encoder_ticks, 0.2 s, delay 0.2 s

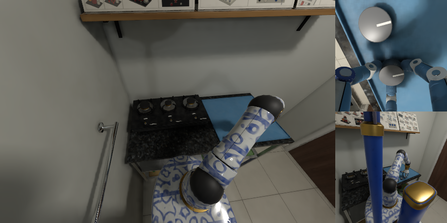R joints 51 55 -15 79 16 48 -26, 330 -485 23, -1 0 -100, 71 -70 0, 35, tips 0 -25 148, 23 13 147, -22 13 148. Torso joints 580. Base. Camera 17 141 761, 64 -9 -76, -13 -99 0
2633,2675,1877,2946,2230,2596,1750,35,0,-25,148,23,13,147,-22,13,148,580,0,0,2048

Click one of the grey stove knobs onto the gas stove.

2633,2675,1877,2946,2230,2595,1750,17,0,-1,134,-7,-4,126,9,-5,127,580,0,0,2048
